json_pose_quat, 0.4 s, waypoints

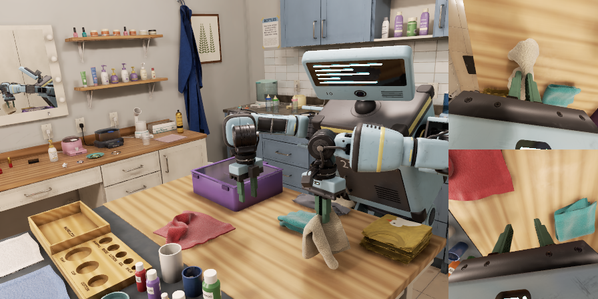R 546 -176 143, -1 0 -100, -100 1 1, 45. L 536 111 158, 1 1 -100, -9 -100 -1, 10. Base. Camera 1286 631 619, -60 -75 -27, -76 64 -7
{"right": {"position": [0.546, -0.176, 0.143], "rotation": [0.004, 0.705, -0.709, -0.003], "gripper": 0.045}, "left": {"position": [0.536, 0.111, 0.158], "rotation": [0.003, -0.999, 0.047, -0.003], "gripper": 0.010}, "base": [0.000, 0.000, 0.000]}

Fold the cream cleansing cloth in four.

{"right": {"gripper": 0.044}, "left": {"position": [0.534, 0.053, 0.164], "rotation": [0.003, -1.000, 0.006, -0.002], "gripper": 0.005}}
